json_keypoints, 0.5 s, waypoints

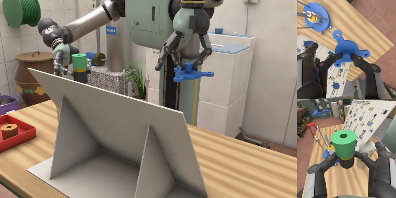R 539 143 187, 6 94 -35, 100 -7 0, 38, tips 0 -30 144, 23 78 145, 0 26 146, -23 88 141. L 397 493 258, -1 0 -100, -68 73 1, 15, tips 0 18 144, 23 -77 145, 0 -15 146, -23 -81 144. Camera 969 977 438, -62 -70 -35, -75 66 2
{"right": {"points": [531.2, 30.4, 228.8, 509.8, 144.6, 187.2, 567.9, 140.7, 187.2], "thumb": [0.0, -29.7, 144.4], "index": [23.0, 78.2, 145.1], "middle": [0.0, 26.1, 146.0], "ring": [-23.0, 87.8, 140.9]}, "left": {"points": [397.9, 492.6, 378.1, 384.6, 505.6, 258.3, 408.5, 479.7, 258.0], "thumb": [0.0, 17.9, 144.0], "index": [23.0, -77.5, 144.8], "middle": [0.0, -15.1, 146.2], "ring": [-23.0, -80.6, 144.5]}}

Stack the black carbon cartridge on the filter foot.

{"right": {"points": [470.1, 130.2, 267.9, 455.7, 244.1, 226.6, 499.6, 241.2, 226.5], "thumb": [0.0, -10.7, 138.4], "index": [23.0, 78.0, 145.2], "middle": [0.0, -1.9, 135.9], "ring": [-23.0, 88.5, 139.4]}, "left": {"points": [396.6, 493.0, 378.8, 389.0, 500.7, 258.8, 403.5, 484.8, 258.8], "thumb": [0.0, 0.6, 136.8], "index": [23.0, -77.6, 144.7], "middle": [0.0, 15.6, 129.3], "ring": [-23.0, -80.5, 144.5]}}
